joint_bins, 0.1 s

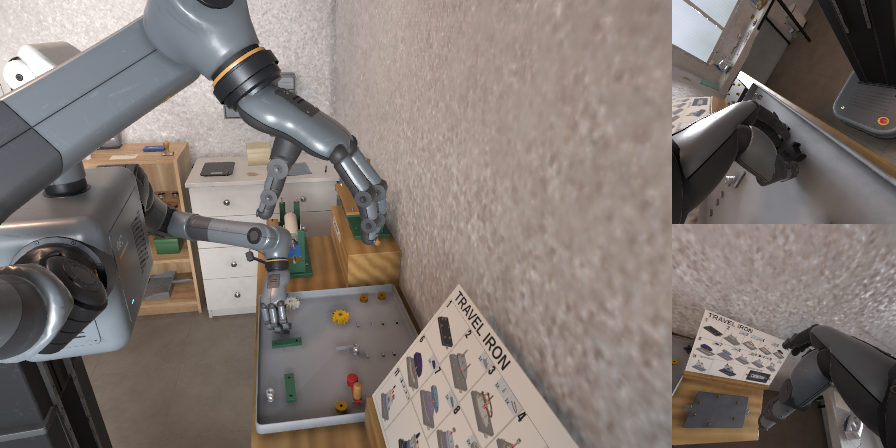R joints 39 122 10 120 110 -97 62, 412 -331 589, 0 0 -100, 91 -42 0, 96, tips 17 -13 122, 29 106 123, 6 107 125, -18 107 121. L joints -1 52 -21 125 77 -75 -78, 395 183 41, 21 -4 -98, 35 94 3, 35, tips 17 -21 123, 26 -73 125, 6 -73 125, -15 -73 121. Torso joints 756. Base. Camera 339 -730 775, 20 88 -44, 97 -22 1

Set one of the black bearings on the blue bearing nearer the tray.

128 128 128 128 128 128 128 255 128 128 128 128 128 128 128 128 128 128 128 128 128 127 127 126 127 129 127 95 128 128 128 128 128 128 128 128 128 128 128 128 128 128 128 128
